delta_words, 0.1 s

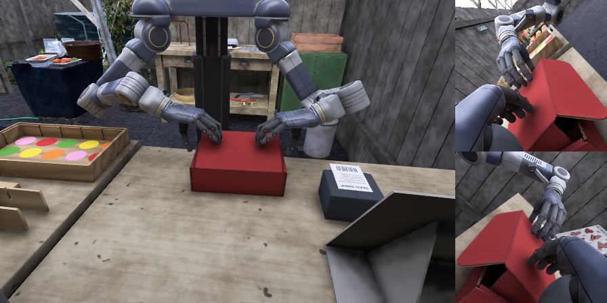R -62 345 662, 38 92 -12, 92 -39 -7, 78, tips 15 0 125, 21 92 125, 4 94 126, -13 93 122, -28 95 107. L 137 346 649, -40 91 -9, 92 40 -3, 78, tips 15 0 124, 21 -94 125, 4 -94 125, -12 -94 121, -28 -93 108. Base. Camera 445, 1 49 87, 100 -2 0

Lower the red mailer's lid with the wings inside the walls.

R right 2 down 7 away 4 tipleft 1 close 1t500501500i500500500m500500500r500500500l500500500 L right 2 down 9 away 3 tipnear 1 cw 2 tipright 1 close 1t500500500i500500500m500501500r500500500l500499499 B500500500
